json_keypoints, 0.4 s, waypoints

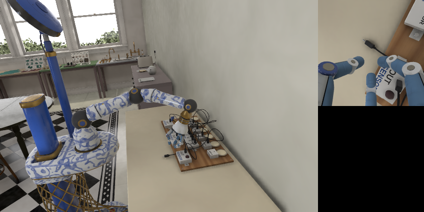R 561 -108 95, -41 7 -91, 90 -13 -41, 27, tips 0 -22 146, 18 11 147, -18 11 147. Base. Camera 382 -1107 750, 11 92 -38, 98 -15 -9
{"arm": {"points": [609.4, -115.9, 204.3, 539.6, -105.1, 104.6, 582.0, -111.0, 85.3], "thumb": [0.0, -21.8, 146.4], "index": [18.4, 10.5, 146.6], "middle": [-18.4, 11.0, 146.8]}, "base": [0.0, 0.0, 0.000]}

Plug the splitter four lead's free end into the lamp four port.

{"arm": {"points": [605.3, -118.4, 157.8, 522.2, -103.2, 69.3, 561.6, -111.1, 43.8], "thumb": [0.0, -22.1, 146.5], "index": [18.5, 10.5, 146.6], "middle": [-18.5, 11.0, 146.8]}, "base": [-0.2, 0.0, 0.000]}
